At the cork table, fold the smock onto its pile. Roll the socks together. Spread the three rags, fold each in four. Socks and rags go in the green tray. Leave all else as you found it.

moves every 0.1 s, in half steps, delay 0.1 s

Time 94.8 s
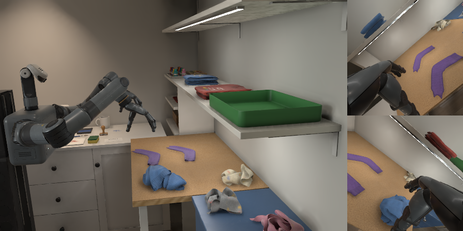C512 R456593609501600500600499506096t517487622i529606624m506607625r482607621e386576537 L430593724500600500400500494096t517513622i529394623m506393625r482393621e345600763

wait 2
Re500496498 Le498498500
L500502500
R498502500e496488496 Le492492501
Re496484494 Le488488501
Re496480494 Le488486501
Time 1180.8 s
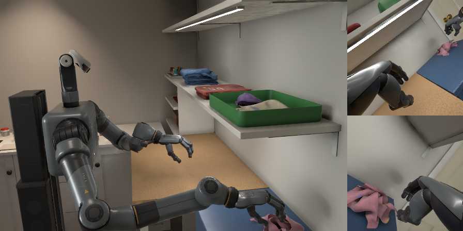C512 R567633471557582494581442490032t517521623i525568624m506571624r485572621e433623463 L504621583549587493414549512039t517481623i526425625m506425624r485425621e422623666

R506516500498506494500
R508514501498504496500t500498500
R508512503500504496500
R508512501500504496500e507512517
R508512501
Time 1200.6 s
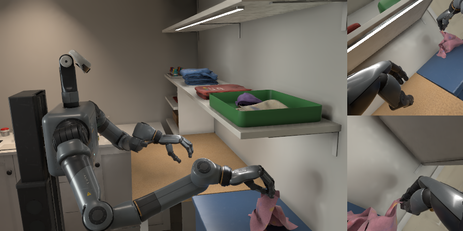C512 R567614481568573491572431490000t515542623i524550625m506547624r487548621e434625467 L504621583549587493414549512039t517481623i526425625m506425624r485425621e422624666

R487462515500496494500
R487462515500496494500
R487464515500496494500
R489468513500496496500
R491472509498498496500
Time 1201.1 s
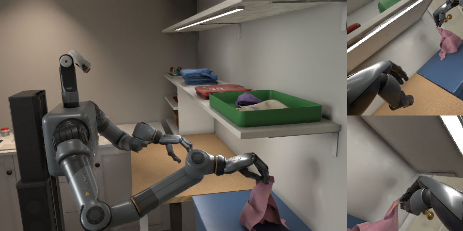C512 R564604485572569493568427493000t515542623i524550625m506547624r487548621e433624465 L504621583549587493414549512039t517481623i526425625m506425624r485425621e422624666

R493478508498498496500
R494486506
hold
hold
hold
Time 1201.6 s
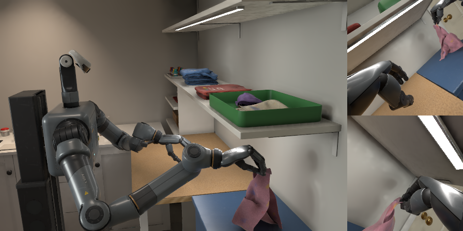C512 R562599487574567494567426495000t515542623i524550625m506547624r487548621e433623464 L504621583549587493414549512039t517481623i526425625m506425624r485425621e422624666

hold
hold
hold
hold
hold
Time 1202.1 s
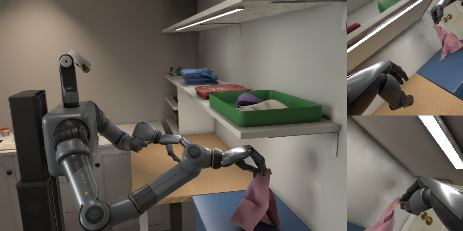C512 R562599487574567494567426495000t515542623i524550625m506547624r487548621e433623464 L504621583549587493414549512039t517481623i526425625m506425624r485425621e422624666

hold
hold
hold
hold
B493500501
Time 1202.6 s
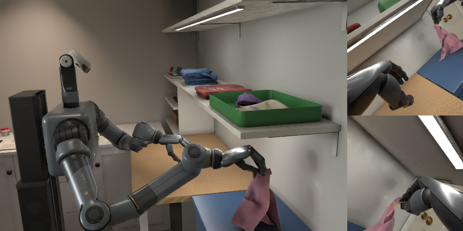C512 R562599487574567494567426495000t515542623i524550625m506547624r487548621e433623464 L504621583549587493414549512039t517481623i526425625m506425624r485425621e422624666

B480500503
B465500506
B453500508
B446499509
B444499510
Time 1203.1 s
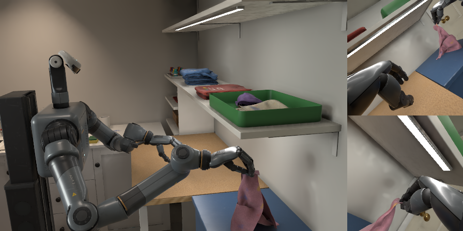C512 R553600488574567495567426496000t515542623i524550625m506547624r487548621e421623463 L494621583549587494414549511039t517481623i526425625m506425624r485425621e407624665

B446499509
B452500507
B462500505
B476500504
B490500502
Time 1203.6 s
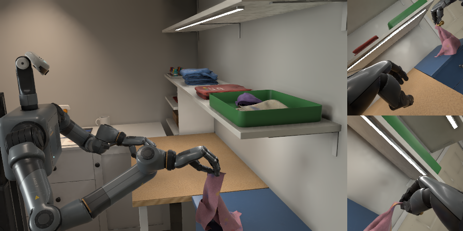C512 R526599489574567497567426498000t515542623i524550625m506547624r487548621e397623461 L464620583549587495414550508039t517481623i526425625m506425624r485425621e377624662

hold
hold
hold
hold
hold
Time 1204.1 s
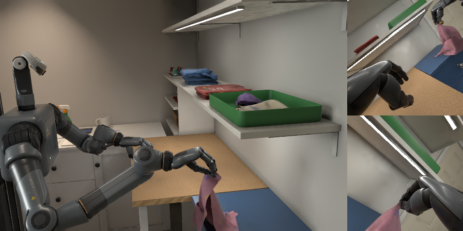C512 R523599489574567498567426498000t515542623i524550625m506547624r487548621e395623460 L461621583549587495413549508039t517481623i526425625m506425624r485425621e374624662

hold
hold
hold
hold
hold
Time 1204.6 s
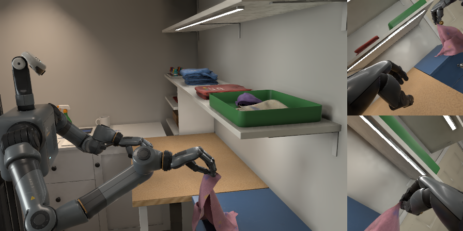C512 R523599489574567498567426498000t515542623i524550625m506547624r487548621e395623460 L460621583549587495413549508039t517481623i526425625m506425624r485425621e374624662

hold
hold
hold
hold
hold
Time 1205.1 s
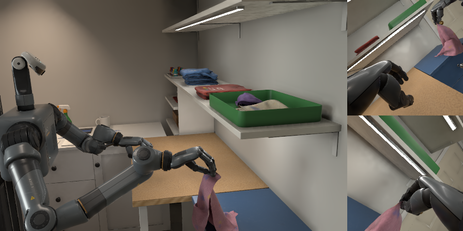C512 R523599489574567498567426498000t515542623i524550625m506547624r487548621e395623460 L460621583549587495413549508039t517481623i526425625m506425624r485425621e374624662

hold
hold
hold
hold
R500490500e500490500 L500490500e500490500
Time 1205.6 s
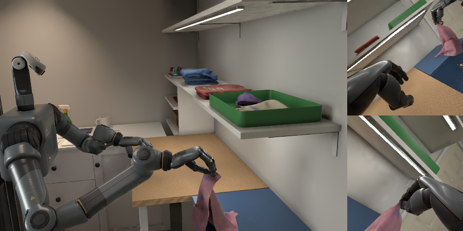C512 R523599489574567498567426498000t515542623i524550625m506547624r487548621e395623460 L460621583549587495413549508039t517481623i526425625m506425624r485425621e374624662

R500474500e500476500 L500474500e500476500
R498460500e500462500 L500460500e500464500
R498456500e500458500 L498456500e500458500
R500460500e500458500 L498460500e498458500
R500472500e498470502 L500472500e498468502
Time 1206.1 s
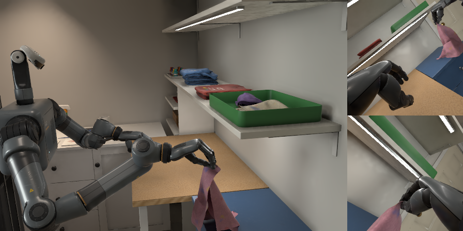C512 R522591489574567498567426498000t515542623i524550625m506547624r487548621e395616460 L460613583549587495413549508039t517481623i526425625m506425624r485425621e375616661

R500488500
hold
hold
hold
hold
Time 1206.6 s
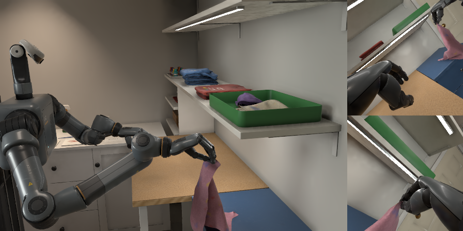C512 R523588489574567498567426498000t515542623i524550625m506547624r487548621e395612460 L460610583549587495413549508039t517481623i526425625m506425624r485425621e374612662

hold
R496490504
R493482508500498498500
R491472511500498496500
R487464515500498496500
